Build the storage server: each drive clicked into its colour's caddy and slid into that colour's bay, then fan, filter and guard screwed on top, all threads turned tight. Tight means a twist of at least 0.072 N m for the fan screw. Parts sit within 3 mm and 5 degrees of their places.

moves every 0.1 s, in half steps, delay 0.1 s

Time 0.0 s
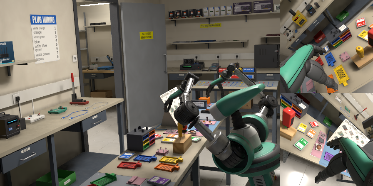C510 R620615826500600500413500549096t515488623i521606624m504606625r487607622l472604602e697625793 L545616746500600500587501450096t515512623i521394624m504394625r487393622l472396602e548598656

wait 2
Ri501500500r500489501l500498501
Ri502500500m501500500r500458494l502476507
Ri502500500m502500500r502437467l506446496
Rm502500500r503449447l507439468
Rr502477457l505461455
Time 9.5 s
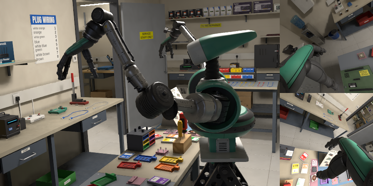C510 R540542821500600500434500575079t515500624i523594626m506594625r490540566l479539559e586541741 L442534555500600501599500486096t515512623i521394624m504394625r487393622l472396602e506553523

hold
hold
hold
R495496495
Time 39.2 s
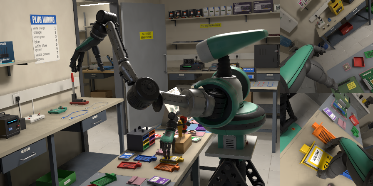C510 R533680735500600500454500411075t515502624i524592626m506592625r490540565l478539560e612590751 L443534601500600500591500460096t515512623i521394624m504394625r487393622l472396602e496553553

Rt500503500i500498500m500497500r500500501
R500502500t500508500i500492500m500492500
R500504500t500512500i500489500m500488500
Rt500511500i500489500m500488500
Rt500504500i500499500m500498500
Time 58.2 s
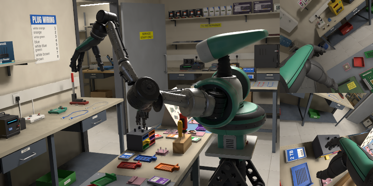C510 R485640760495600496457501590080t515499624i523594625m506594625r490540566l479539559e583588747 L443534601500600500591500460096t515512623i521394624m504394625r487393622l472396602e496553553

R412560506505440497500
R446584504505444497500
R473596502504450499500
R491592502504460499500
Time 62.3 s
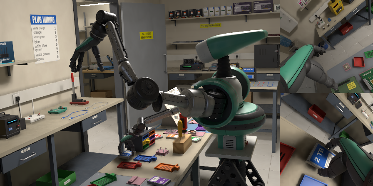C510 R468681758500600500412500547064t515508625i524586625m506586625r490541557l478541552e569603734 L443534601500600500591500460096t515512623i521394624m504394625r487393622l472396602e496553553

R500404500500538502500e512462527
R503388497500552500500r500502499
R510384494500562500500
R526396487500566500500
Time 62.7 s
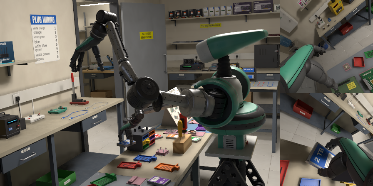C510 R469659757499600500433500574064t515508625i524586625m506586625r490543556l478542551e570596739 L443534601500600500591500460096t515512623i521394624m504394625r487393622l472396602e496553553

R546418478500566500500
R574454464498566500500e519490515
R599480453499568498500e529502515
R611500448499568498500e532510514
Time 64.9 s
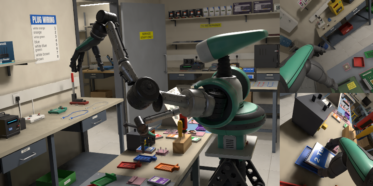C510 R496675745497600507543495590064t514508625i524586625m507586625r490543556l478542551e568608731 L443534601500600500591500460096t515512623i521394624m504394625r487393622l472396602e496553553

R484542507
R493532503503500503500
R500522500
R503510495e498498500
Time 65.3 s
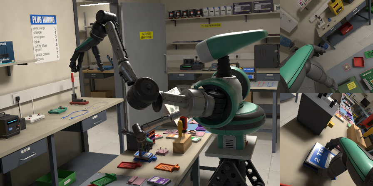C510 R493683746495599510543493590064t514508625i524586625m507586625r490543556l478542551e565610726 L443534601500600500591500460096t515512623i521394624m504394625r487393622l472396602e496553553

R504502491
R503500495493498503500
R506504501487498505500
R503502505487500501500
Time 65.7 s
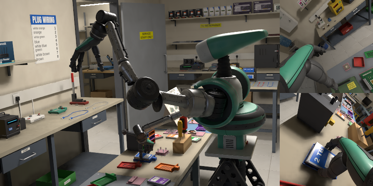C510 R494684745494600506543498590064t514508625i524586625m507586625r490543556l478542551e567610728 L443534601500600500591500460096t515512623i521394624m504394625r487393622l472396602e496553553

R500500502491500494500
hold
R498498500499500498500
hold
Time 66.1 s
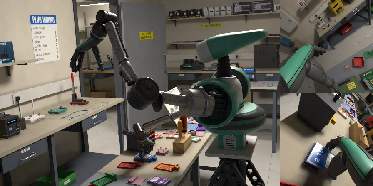C510 R494684745497600502543500590064t514508625i524586625m507586625r490543556l478542551e566609727 L443534601500600500591500460096t515512623i521394624m504394625r487393622l472396602e496553553

hold
Rt503531495i498484498m500485497
R500500500t501511500i499495500m500495500
Rt500499500i500501500m500501500
R500496500m500501500
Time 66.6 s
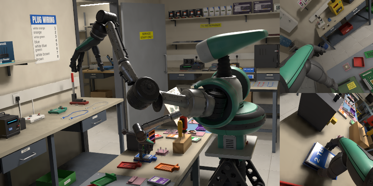C510 R494684745496600502543500590067t514506625i523587625m507587625r490543556l478542551e566609727 L443534601500600500591500460096t515512623i521394624m504394625r487393622l472396602e496553553

R500488498t500499500i500502500m500502500
R500480500500500498500t500499500i500502500m500502500
R498480500497500495500t500495500i500506500m500505500r500499501l500499501
R498484500496502493500i500504500m500504500r500499502l500500503
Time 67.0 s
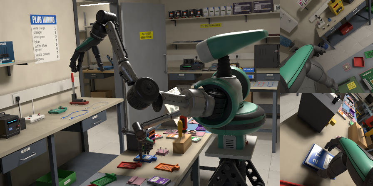C510 R494681745498600501543500590072t514503625i524590625m507590625r490543556l478542551e565608728 L444534601500600500591500460096t515512623i521394624m504394625r487393622l472396602e496553553

R496490499t501498500i500501500m500501500r500498506l500499504
Rr500499504
Rt501501500r500499506l501498504
Rt500501500r500499505
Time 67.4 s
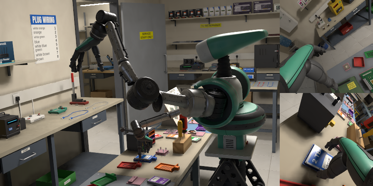C510 R493680745500600500543500590076t515501625i524592625m507591625r490541562l478540556e564608727 L443534601500600500591500460096t515512623i521394624m504394625r487393622l472396602e496553553

Rl501499503
hold
R502500500r500500501l500500502
R501500502l500500501
hold
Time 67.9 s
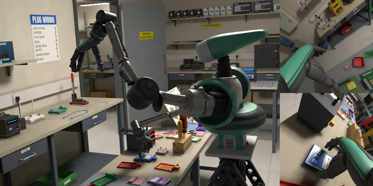C510 R493680745500600500543500590075t515502625i524591625m507591625r490540566l479539559e564608727 L443534601500600500591500460096t515512623i521394624m504394625r487393622l472396602e496553553

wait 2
R500502500t500505500i500495500m500494500
Rt500511500i500489500m500489500
R500502498t500511500i500488500m500488500
R500502498t500510500i500494500m500495500
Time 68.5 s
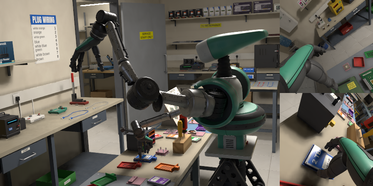C510 R493680745500600500543500590060t515509625i524584625m507584625r490540566l479539559e564608727 L443534601500600500591500460096t515512623i521394624m504394625r487393622l472396602e496553553

Rt500503500i500495500m500495500
Rt500503500
R500500500i500498500m500498500
R500502500t501515498i499492499m499493498r500500498l500500498
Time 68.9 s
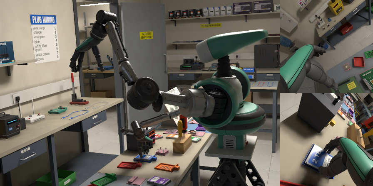C510 R493681745500600500543500590048t515515625i524577626m507577625r490540566l479539559e564608727 L443534601500600500591500460096t515512623i521394624m504394625r487393622l472396602e496553553

R500504500t500503500i500498500m500498500r499500500l501500500
R500506500t500498500i500501500m500501500r500500501l500500501
R500510500r500500501
R500514500
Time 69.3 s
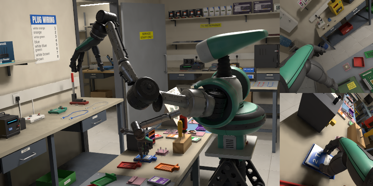C510 R493682745500600500544500590041t515519624i523575625m506576625r490540566l479539560e564608726 L443534601500600500591500460096t515512623i521394624m504394625r487393622l472396602e496553553

R500518500
R502524500t500497500
R502528499t500496501m500501501
R502532499i501502501
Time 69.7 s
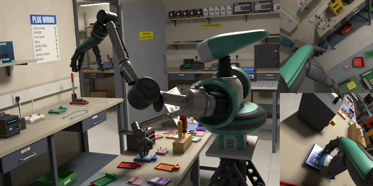C510 R493682745499600500544500590042t515519624i523576625m506576625r490540566l478539560e564609726 L444534600500600500591500460096t515512623i521394624m504394625r487393622l472396602e496553553

Rt501495501m500502501
Ri501502500
Rt501494501
Ri501503500
R502528500t501490501i501505500m500505501
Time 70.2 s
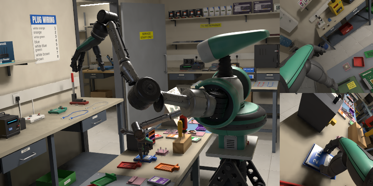C510 R493682745499600500544500590042t515519624i523576625m506576625r490540566l478539560e564609726 L444534600500600501591500460096t515512623i521394624m504394625r487393622l472396602e496553553

R502508499t501483501i501512501m500512502
R502486499t502475500i501520500m500520501
R505474495t501469497i500523498m499526499
R512472494t500487499i499512499m500517499
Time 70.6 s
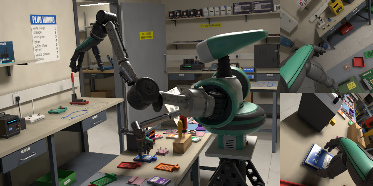C510 R494680745500600500543500590085t516496624i524596625m506595626r490540566l478539560e565608728 L443534601500600500591500460096t515512623i521394624m504394625r487393622l472396602e496553553

R513482495t499499500i499503500m500504499
Rm500497500
Rt499504501
hold
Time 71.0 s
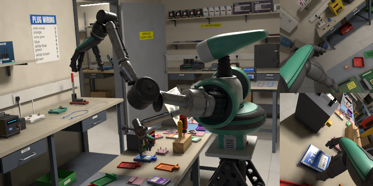C510 R496678744500600500544500590090t515494624i524599625m506599625r490540566l478539560e567608729 L444534601500600500591500460096t515512623i521394624m504394625r487393622l472396602e496553553

hold
hold
R499514498500498500500
R499528496500496500500
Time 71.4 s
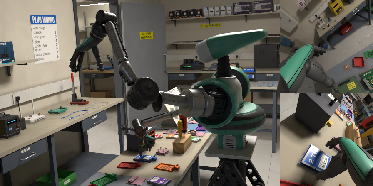C510 R495679744500600500543500590089t515495624i524599625m506599625r490540566l478539560e566608729 L443534601500600500591500460096t515512623i521394624m504394625r487393622l472396602e496553553

R499536496
R498532500e494504490
R500526500
R500518502
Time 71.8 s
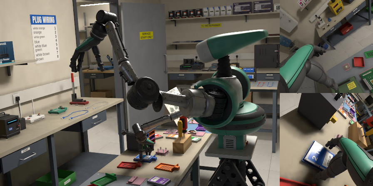C510 R495686744500600500542500591089t515495624i524599625m506599625r490540566l478539560e565610726 L443534601500600500591500460096t515512623i521394624m504394625r487393622l472396602e496553553

R502510500
hold
hold
R500502500m500499501
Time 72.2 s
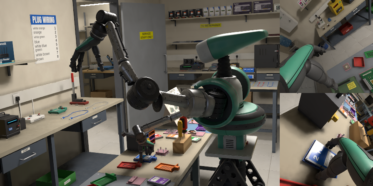C510 R495687744500600500542500591089t515495624i524599625m506599625r490540566l478539560e565610726 L444534601500600500591500460096t515512623i521394624m504394625r487393622l472396602e496553553

hold
Rt500503500i500496500m500496501
Rt500508500i500490500m500491500
Rt500512500i500487500m500488500
Rt500511500i500488500m500488500
Rt500502500i500499500m500500501
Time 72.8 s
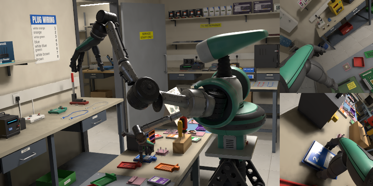C510 R495687744500600500542500591074t515501624i524589625m506591625r490540566l478539560e565610726 L444534601500600500591500460096t515512623i521394624m504394625r487393622l472396602e496553553

Rt501516501i499493501m500495500r500500498l501500498
Rt502533498i499484500m500487499r500500497
Rt503544494i498477499m500480497r500500497l501500497
Rr500500497l501500497
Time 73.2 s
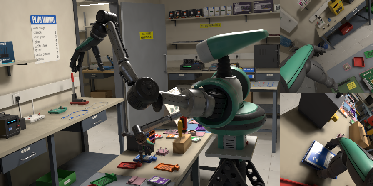C510 R495687744500600500542500591071t515504625i523589626m506590625r490540563l479539557e565610726 L444534601500600500591500460096t515512623i521394624m504394625r487393622l472396602e496553553

Rt503543492i498475498m500480497r500500497
Rr500500497l501500498
Rr500500497l500500498
R500502500
R500496500r500501497l500500498
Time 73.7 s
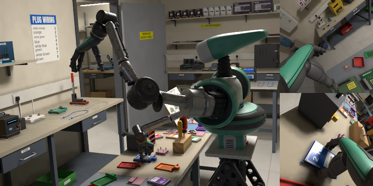C510 R495687744500600500542500591071t515504625i523589626m507590625r490540560l479539554e565610726 L444534601500600500591500460096t515512623i521394624m504394625r487393622l472396602e496553553

R500488500
R500470500
R500448500r500501499l500501499
R502426500
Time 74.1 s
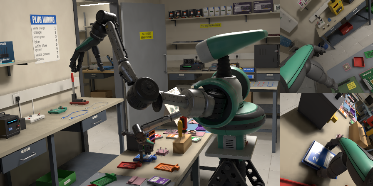C510 R495683744500600500542500591071t515504625i523589626m507590625r490541558l479539553e566609728 L443534601500600500591500460096t515512623i521394624m504394625r487393622l472396602e496553553

R502406500
R501386502500502500500m499480497r499501499l500501499e511458533
R508378508e512454536
R530392530500504500500e533458543
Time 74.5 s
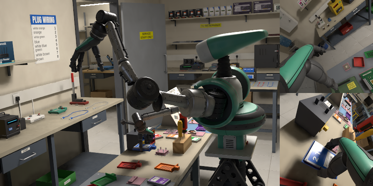C510 R495662744500600500542500591071t515504625i523589626m506590625r490542557l478541552e569601735 L443534601500600500591500460096t515512623i521394624m504394625r487393622l472396602e496553553

R555418556500504500500e555468548
R575454577500504500500e575474550
R584484587e586480545
R583504585500502500500e584484536
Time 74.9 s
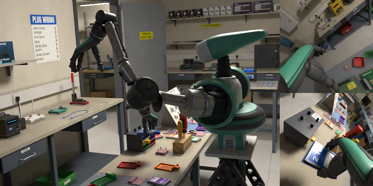C510 R507648757499600500545500590071t515504625i523589626m506590625r490542556l478541551e583596745 L443534601500600500591500460096t515512623i521394624m504394625r487393622l472396602e496553553

R571512576500502500500e572486525
R551532553500502500500e548496513
R530548530
R514550511
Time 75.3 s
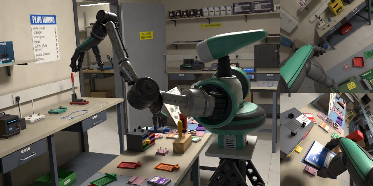C510 R520653771499600500545500589071t515504625i523589626m506590625r490542556l478541551e594595748 L444534601500600500591500460096t515512623i521394624m504394625r487393622l472396602e496553553

R505540505
R500520500502502500500
R500506498
R500498498500500500500
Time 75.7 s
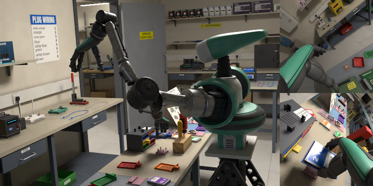C510 R521661772499600501546500589071t515504625i523589626m506590625r490542556l478541551e594597748 L443534601500600500591500460096t515512623i521394624m504394625r487393622l472396602e496553553

hold
R498498501
R486504507499502498500
R472510514496502493500
R465514517494504492500
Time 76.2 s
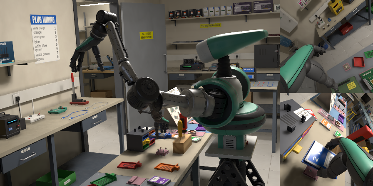C510 R519662773500600500547500588071t515504625i523589626m506590625r490542556l478541551e590598746 L444534601500600500591500460096t515512623i521394624m504394625r487393622l472396602e496553553

R465514519496504493500
R472510514
R481506510
R490502506
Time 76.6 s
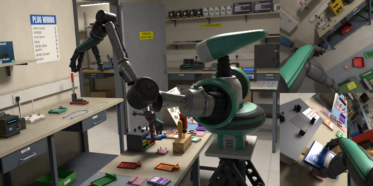C510 R513665776505600496549501587071t515504625i523589626m506590625r490542556l478541551e581599743 L443534601500600500591500460096t515512623i521394624m504394625r487393622l472396602e496553553

hold
hold
hold
hold
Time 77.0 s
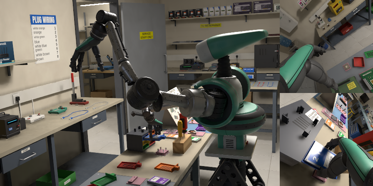C510 R512665777505600497548500587071t515504625i523589626m506590625r490542556l478541551e580599742 L443534601500600500591500460096t515512623i521394624m504394625r487393622l472396602e496553553

R498498501498500500500
R493496504
R488496506
R490498506500500502500
R491500504501500502500
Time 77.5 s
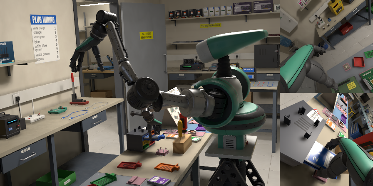C510 R510665778505600496548501587071t515504625i523589626m506590625r490542556l478541551e578599742 L443534601500600500591500460096t515512623i521394624m504394625r487393622l472396602e496553553

R491498504
R491498504501500502500
R490498506
R490498506
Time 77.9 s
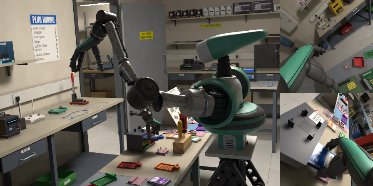C510 R508665779503600497549501587071t515504625i523589626m506590625r490542556l478541551e576599741 L443534601500600500591500460096t515512623i521394624m504394625r487393622l472396602e496553553

R489498504
R491498504
R490498506
R490498506
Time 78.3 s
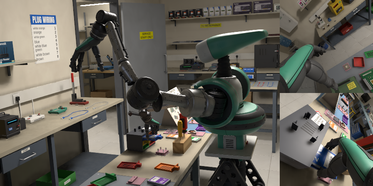C510 R506665780503600497549501587071t515504625i523589626m506590625r490542556l478541551e574599739 L443534601500600500591500460096t515512623i521394624m504394625r487393622l472396602e496553553

R490498506501500502500
R490498506
R491498504
hold
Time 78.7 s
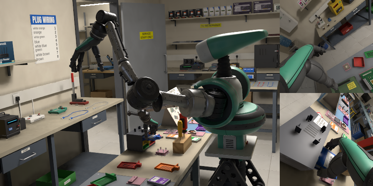C510 R504666781502600497549501587071t515504625i523589626m506590625r490542556l478541551e571599738 L443534601500600500591500460096t515512623i521394624m504394625r487393622l472396602e496553553

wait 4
R500498498t502543492i499476498r500501499l500501500
hold
hold
Rt501537495i499479499m500483498
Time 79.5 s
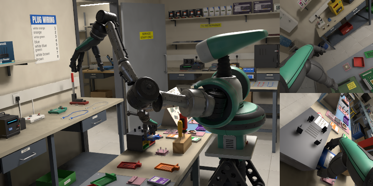C510 R504666781502600497549501587071t515504625i524589626m506590625r490543556l478542551e571599738 L443534601500600500591500460096t515512623i521394624m504394625r487393622l472396602e496553553

R500498498t500516500i500491500m500493500
Rt500499500i500501500m499500500
Rt500499500m500501500
Rt500499500i500502500m500501500
Rt500499500i500502500m500502500
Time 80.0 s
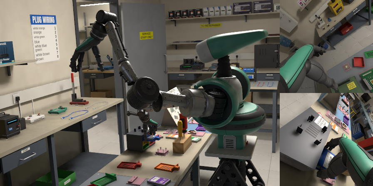C510 R504666781502600497549501587075t515502625i524592625m506591625r490543556l478542551e571599738 L443534601500600500591500460096t515512623i521394624m504394625r487393622l472396602e496553553

Rt500497500i500503500m500504500
Rm500503500
Rt500498500i500501500m500501500r500498502l500499501
R502488500r500499504l501498505
R502474499r500497505l500499503
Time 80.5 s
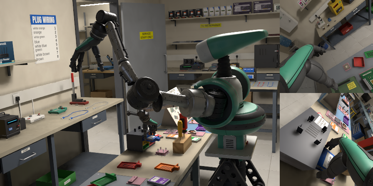C510 R503665781502600497549501587081t515499625i524594625m506595626r490542557l478541552e571599738 L443534601500600500591500460096t515512623i521394624m504394625r487393622l472396602e496553553

R509468486501500502500r500499506l501499505
R522472468503500507500t500501500l501499504e549492528
R539484447506500512500r500501503e570496535
R551496432509500514500r500500502l501499502
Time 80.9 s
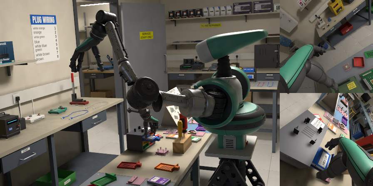C510 R506659777499600499549501587081t515499625i524594625m506594626r490540563l479539558e581597743 L443534601500600500591500460096t515512623i521394624m504394625r487393622l472396602e496553553

R555506424509498514500r500500502
R555508424509498514500l500500501
R541522440506500512500r500500501
R526538461502500509500
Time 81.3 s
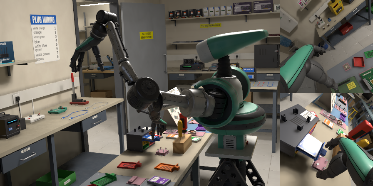C510 R517660762488599506548500588080t515499625i524594625m506594626r490540566l479539559e595599747 L444534601500600500591500460096t515512623i521394624m504394625r487393622l472396602e496553553

R506540485
R489530502
R481514510
R481498510
